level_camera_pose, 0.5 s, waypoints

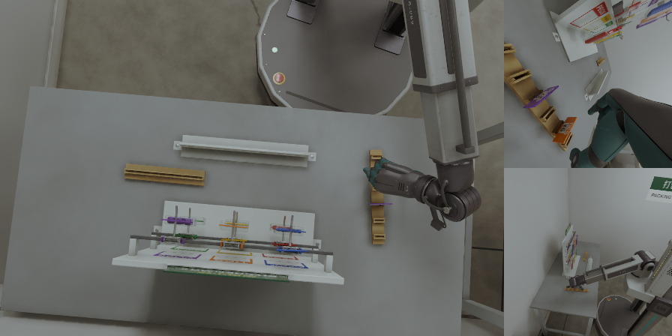R 331 1243 118, -1 87 50, -100 0 -1, 41, tips 15 6 122, 15 88 122, 6 36 87, -8 32 78, -18 32 70. Base. Camera 2066, 0 99 10, 100 0 0
R583811280499587550400500499041t500500500i500500500m500500500r500500500l500500500 B500500500

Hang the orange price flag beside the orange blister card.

R583818279499587550400500499041t500501500i500499500
